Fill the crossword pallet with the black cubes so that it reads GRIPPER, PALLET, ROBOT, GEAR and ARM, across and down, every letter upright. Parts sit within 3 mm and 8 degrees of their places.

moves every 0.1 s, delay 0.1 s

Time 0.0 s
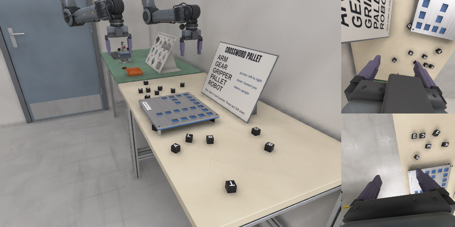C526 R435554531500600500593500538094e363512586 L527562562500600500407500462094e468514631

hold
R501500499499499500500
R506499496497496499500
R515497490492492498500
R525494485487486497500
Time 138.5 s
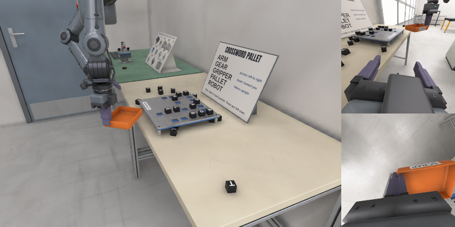C526 R438601433498600499526502597002e442456449 L416607538566518427425518437094e329546632

hold
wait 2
R500500499
hold
hold
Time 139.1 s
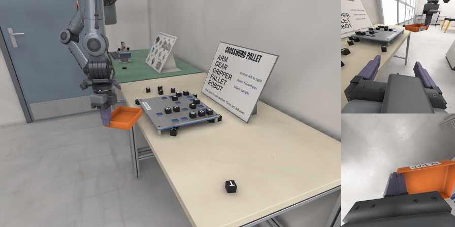C526 R438601433498600499526502597002e442457449 L416607538566518427424518437094e329546632

hold
R512494498500498499500
R527489495500496499500
R542491493500493500500
R551497492500491500500
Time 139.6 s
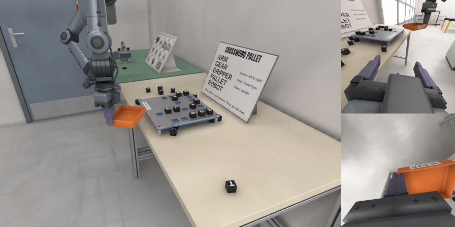C526 R449598431499600499520502598002e442454450 L416607538566518427425518437094e329546632

R557500491500490500500
R560500491500489500500
R561500490500489499500
R562500490500489499500
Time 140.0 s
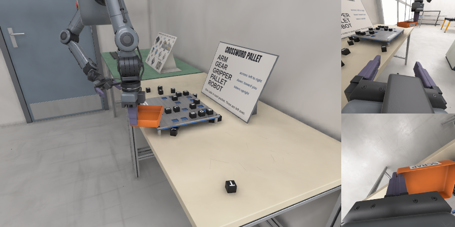C526 R471598427499600499505501600002e449460449 L416607538566518427425518437094e329546632

R562500491500489500500
R561500491499490500500
R561500490499490499500
R560500490500489499500
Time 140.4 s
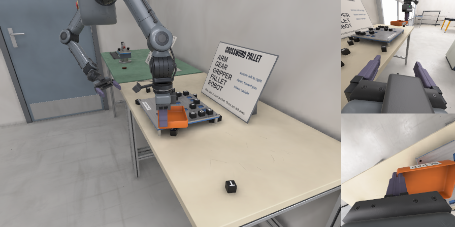C526 R499598422500600498489502599002e457472449 L416607538566518427425518437094e329546632

R555500491500490500500
R549500492499492500500
R541500493499493500500
R531500494499494500500
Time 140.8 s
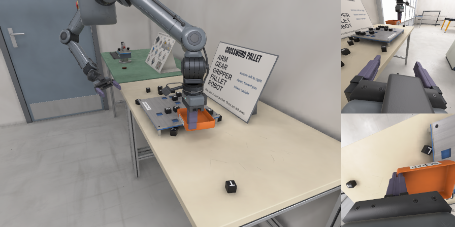C526 R522598418500600498474502597002e468493454 L416607538566518427425518437094e329546632

R521508497500496500500
R510524499
R502534500
R500532498
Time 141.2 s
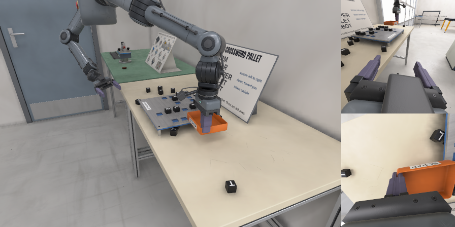C526 R529607418500600499470501595002e482508468 L416607538566518427425518437094e329546632

R502525497
R502519497
R500514499
R498509504500502500500e495498494
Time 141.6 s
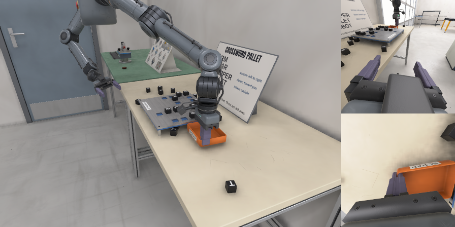C526 R530615417500600499470501595002e484515474 L416607538566518427425518437094e329546632

R497505512500505500500e488484480
R499502512499504499500e487486480
R500501508e494495491
R501501503e499499497
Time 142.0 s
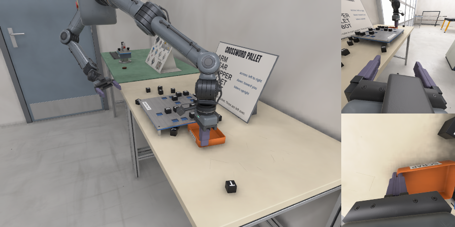C526 R529616421500600498475502597002e480510467 L416607537565517426424518437094e329546632

Re499499498
hold
hold
R498503507500504500500
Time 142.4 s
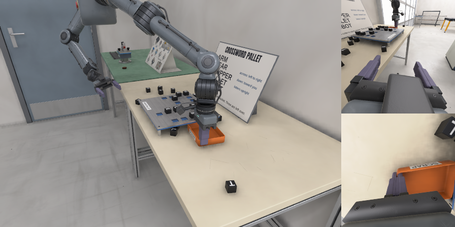C526 R529616422500600499474501597002e480510467 L416607538566518427425518437094e329546632

R495502519500508500500
R493502527499509499500
R492501531499510499500
R492501532500511499500
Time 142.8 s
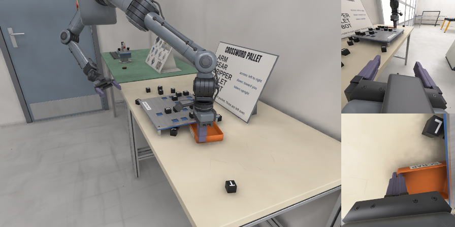C526 R527616430500600498486502599002e472502458 L416607537565517426424518437094e329546632

R492501531500511499500
R492501528500510499500
R494501524500507499500
R498501520
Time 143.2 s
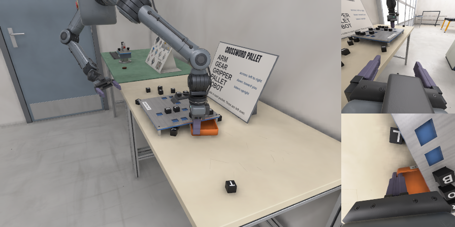C526 R524616442500600499502501600002e468497455 L416607538566517427424518437094e329546632

R502501516500498499500
R505501513500491499500
R507501509499483499500
R507501506499479499500
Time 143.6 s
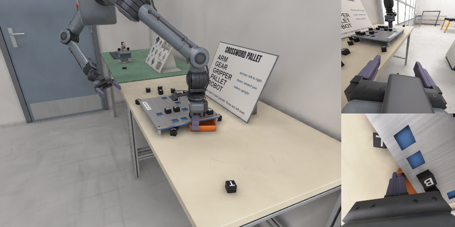C526 R525616449500600499489501599002e469498456 L416607538566518427425518437094e329546632

R506501504499477500500
R505501502499476500500
R504501501499476499500
R504501500499475499500
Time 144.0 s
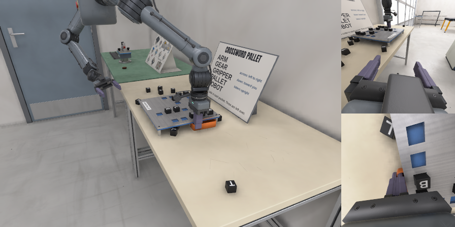C526 R527616451500600499459501591002e470499456 L416607538566518427425518437094e329546632

R505501499499474500500
R505501499499474500500
R505501499499474499500
R504501500499474499500
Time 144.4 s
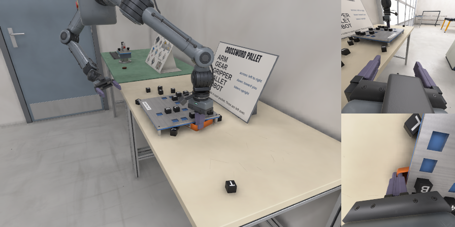C526 R530616451501600499424501565002e471500457 L416607538566518427425518437094e329546632

R504501500499474500500
R505501500499474500500
R504501501499474500500
R503501502499474499500
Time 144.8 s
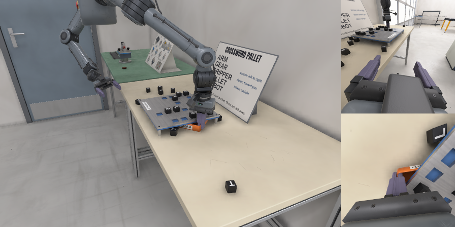C526 R531616451501600499406501534002e473501458 L416607538566518427425518437094e329546632

R503501502499474499500e505498501
R504501502499474500500
R504501503499474500500
R504501502499476499500
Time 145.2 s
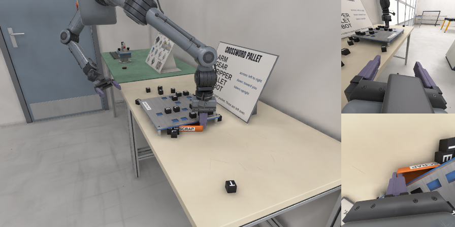C526 R533616453501600500400501494002e474501460 L416607538566518427425518437094e329546632

R504501500499480499500
R506501497499485499500
R509501494500490499500
R515501488500495499500
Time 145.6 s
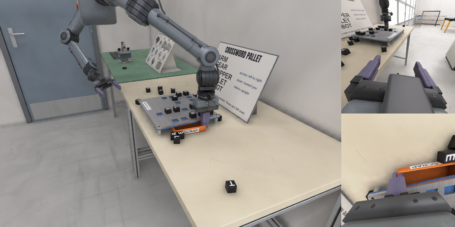C526 R536616452501600500406501466002e476502461 L416607538566518427425518437094e329546632

R521502483499498499500
R522502481
R519503482500500500500
R515505484e528519539
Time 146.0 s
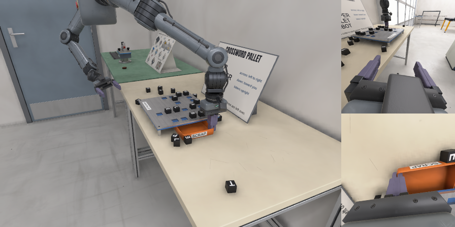C526 R543616445501600500407500464002e486509472 L416607538566518427425518437094e329546632

R513504488e526520543
R514503489499499498500e517521536
R512501493499498499500e506512518
Re501500501
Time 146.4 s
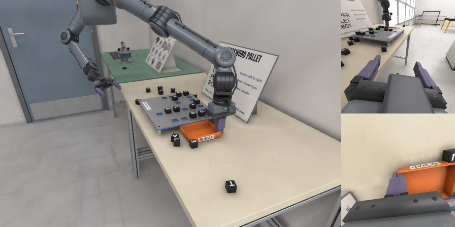C526 R549616440501600500407501463002e494515485 L416607538566518427425518437094e329546632

R502495498
R501485499
R500473500
R499463500
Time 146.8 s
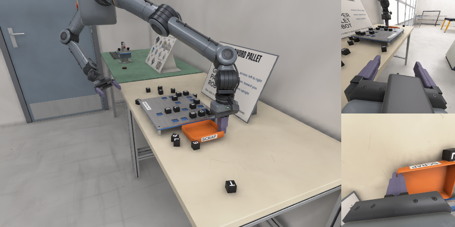C526 R550612439502600499407501463002e492508478 L416607538566518427424518437094e329546632

R499466500
R499483501
R499497502
hold
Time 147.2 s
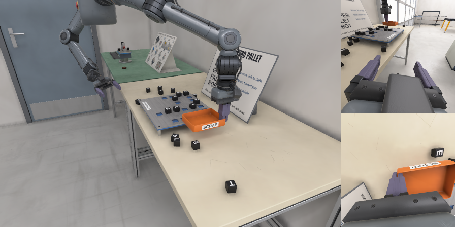C526 R550601439501600499407501463002e489500472 L416607538566517427424518437094e329546632

hold
hold
R496487513500501501500
R491474527500502501500
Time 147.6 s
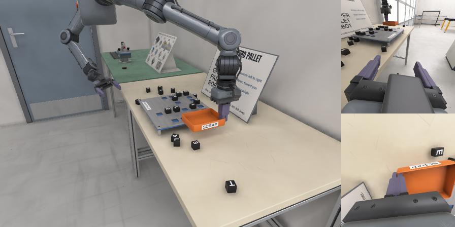C526 R549599441501600499407500464002e487498469 L416607538566518427425518437094e329546632

R487474539500502500500
R484484550501503501500
R482493558501504501500
R481498561501504500500
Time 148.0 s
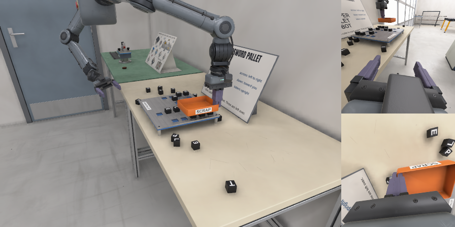C526 R543591462501600499405500468002e476490459 L416607538566518427424518437094e329546632

R480500561501503501500
R480501560501503501500
R481505558501504501500
R482509554500503501500
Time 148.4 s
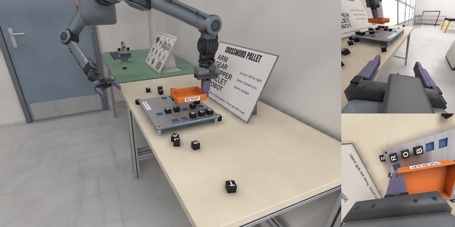C526 R534592489500600500404500473002e476490458 L416607538566518427425518437094e329546632

R486512543500502500500e512505509
R490512531501502500500
R495507516
hold
